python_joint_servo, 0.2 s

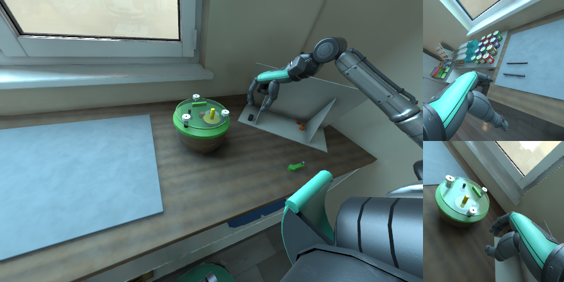R joints 132 108 -102 115 91 -71 -3, 433 -463 193, 3 0 -100, 98 18 3, 32, tips 15 23 124, 24 70 125, 6 70 125, -10 40 66, -21 39 59. L joints 13 54 38 135 49 -115 37, 389 428 212, 0 0 -100, -86 -51 0, 96, tips 15 12 123, 21 -106 124, 4 -106 125, -13 -107 122, -28 -104 102. Torso joints 182. Base. Head -35 35. Camera 160 -50 449, 54 -47 -70, -56 -82 12
right.servo_j([2.304, 1.885, -1.775, 2.002, 1.581, -1.238, -0.048])
right.gripper.move(0.032)
right.move_thumb(0.015, 0.023, 0.124)
right.move_index(0.024, 0.070, 0.125)
right.move_middle(0.006, 0.070, 0.125)
right.move_ring(-0.010, 0.040, 0.066)
right.move_little(-0.021, 0.039, 0.059)
left.servo_j([0.222, 0.935, 0.656, 2.353, 0.856, -2.015, 0.652])
left.gripper.move(0.096)
left.move_thumb(0.015, 0.012, 0.123)
left.move_index(0.021, -0.106, 0.124)
left.move_middle(0.004, -0.106, 0.125)
left.move_ring(-0.013, -0.107, 0.122)
left.move_little(-0.028, -0.104, 0.102)
torso.move(0.182)
base.move(0.000, 0.000, 0.000)
head.move(-0.605, 0.610)

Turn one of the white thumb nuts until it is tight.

right.servo_j([2.297, 1.811, -1.795, 1.965, 1.677, -1.217, -0.170])
right.move_thumb(0.015, 0.024, 0.124)
right.move_ring(-0.010, 0.040, 0.065)
